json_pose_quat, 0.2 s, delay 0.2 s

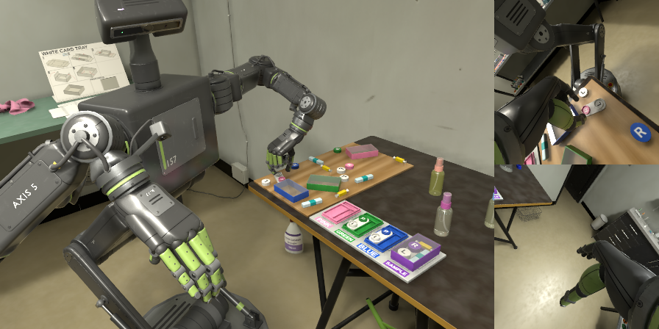R 379 -327 249, 0 0 -100, 100 0 0, 96, tips 15 -12 123, 21 106 124, 4 106 125, -13 107 122, -28 104 102. L 178 334 54, 0 0 -100, 65 76 0, 18, tips 15 -24 124, 15 -70 125, 6 -44 74, -10 -40 66, -21 -39 59. Base. Camera 709 -628 620, -51 74 -44, 84 53 -8
{"right": {"position": [0.379, -0.327, 0.249], "rotation": [0.001, -0.707, -0.707, 0.000], "gripper": 0.096, "thumb": [0.015, -0.012, 0.123], "index": [0.021, 0.106, 0.124], "middle": [0.004, 0.106, 0.125], "ring": [-0.013, 0.107, 0.122], "little": [-0.028, 0.104, 0.102]}, "left": {"position": [0.178, 0.334, 0.054], "rotation": [0.002, -0.348, -0.937, 0.000], "gripper": 0.018, "thumb": [0.015, -0.024, 0.124], "index": [0.015, -0.070, 0.125], "middle": [0.006, -0.044, 0.074], "ring": [-0.010, -0.040, 0.066], "little": [-0.021, -0.039, 0.059]}, "base": [0.000, 0.000, 0.000]}

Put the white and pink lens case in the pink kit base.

{"left": {"position": [0.180, 0.333, 0.053], "middle": [0.006, -0.044, 0.075], "ring": [-0.011, -0.041, 0.066]}}
